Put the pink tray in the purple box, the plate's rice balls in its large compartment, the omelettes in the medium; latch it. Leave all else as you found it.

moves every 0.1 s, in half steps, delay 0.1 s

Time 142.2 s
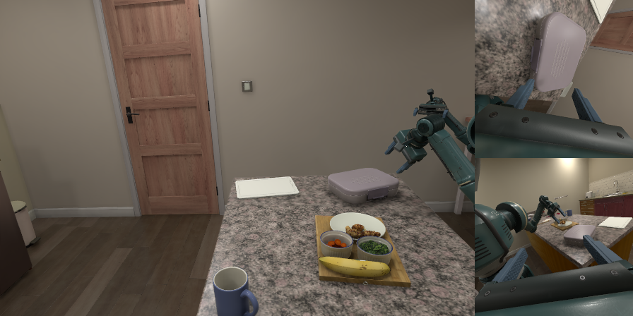C519 R722585615442508419419499559110e801632631 L639606524482578560480437575075e679619451

hold
hold
hold
hold
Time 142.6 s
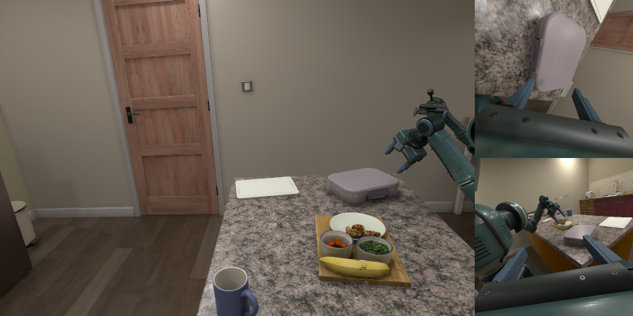C519 R722585615442508419419499559110e801632631 L639607524482578560480437575075e679619451

hold
hold
hold
hold
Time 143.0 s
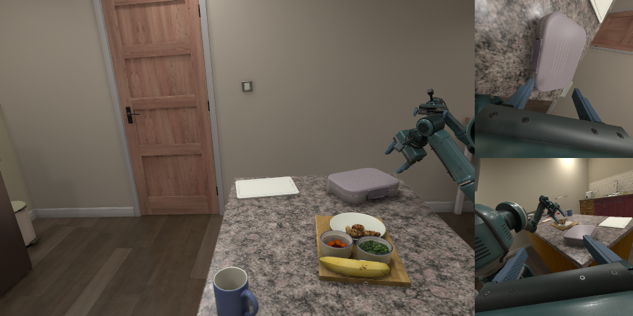C519 R722585615442508419419499559110e801632631 L639607524482578560480437575075e679619451

done
